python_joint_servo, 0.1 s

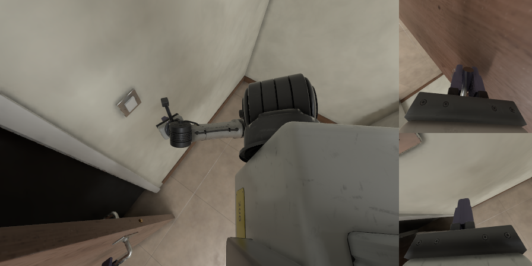R joints -23 22 -3 132 -25 -84 63, 327 -391 1094, 49 -58 -65, -77 -64 0, 0. L joints 12 32 -38 95 64 -44 64, 464 133 994, 34 -67 -65, 55 -42 72, 16. Torso joints 620. Base. Camera 164 -59 1746, 3 -41 -91, -100 -7 0
right.servo_j([-0.401, 0.389, -0.045, 2.308, -0.433, -1.467, 1.107])
right.gripper.move(0.000)
left.servo_j([0.202, 0.563, -0.662, 1.660, 1.111, -0.765, 1.125])
left.gripper.move(0.016)
torso.move(0.620)
base.move(0.000, 0.000, 0.000)

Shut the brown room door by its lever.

right.servo_j([-0.383, 0.371, -0.099, 2.348, -0.570, -1.488, 1.102])
left.servo_j([0.261, 0.441, -0.674, 1.536, 1.107, -0.770, 1.184])
left.gripper.move(0.000)
torso.move(0.619)
